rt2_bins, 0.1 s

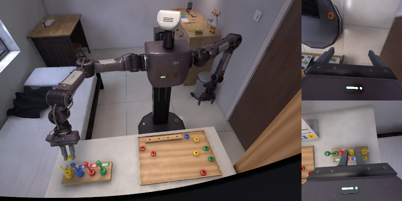R 601 -565 993, 50 -1 -87, -3 -100 -1, 22. L 53 379 644, 0 0 -100, 0 100 0, 110. Base. Camera 976 -221 1697, -70 8 -71, 12 99 -1

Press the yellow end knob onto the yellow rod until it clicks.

0 132 112 126 128 128 128 255 128 128 128 128 128 128 0 128 128 128
